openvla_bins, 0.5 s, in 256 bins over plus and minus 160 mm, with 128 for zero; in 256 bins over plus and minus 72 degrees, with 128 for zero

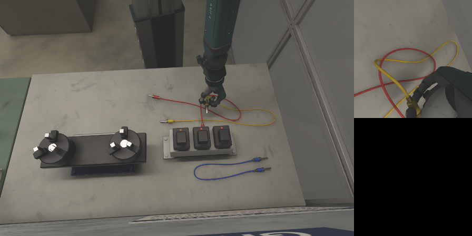R 115 -49 844, -48 63 61, 86 18 48, 2, tips 17 35 105, 19 58 107, 7 45 63. Base. Camera 844, -1 -39 -92

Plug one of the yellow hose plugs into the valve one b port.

142 166 147 134 117 119 0 129 130 127 129 126 127 128 128 128 128 128 128
